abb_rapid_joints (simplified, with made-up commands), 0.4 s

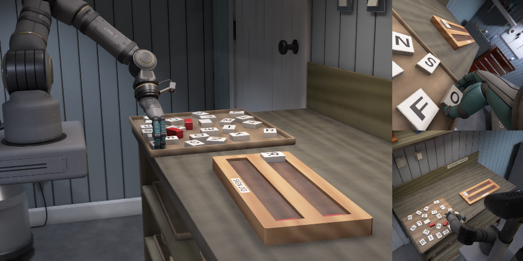R joints -88 46 -71 130 11 46 99, 357 16 24, 0 0 -100, 2 -100 0, 43, tips 13 11 104, 18 66 105, 3 67 105. Torso joints 520. Base. Camera 149 -1327 369, 22 95 -23, 97 -23 -3
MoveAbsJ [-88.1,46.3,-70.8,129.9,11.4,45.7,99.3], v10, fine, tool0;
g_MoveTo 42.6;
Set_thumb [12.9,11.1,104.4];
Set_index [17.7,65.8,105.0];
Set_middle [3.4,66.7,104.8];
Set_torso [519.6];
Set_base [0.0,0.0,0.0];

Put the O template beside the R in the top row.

MoveAbsJ [-90.5,42.6,-77.5,128.1,6.6,48.5,95.3], v100, fine, tool0;
g_MoveTo 27.3;
Set_thumb [13.8,24.6,102.5];
Set_index [17.6,55.7,103.9];
Set_middle [3.4,60.6,103.6];
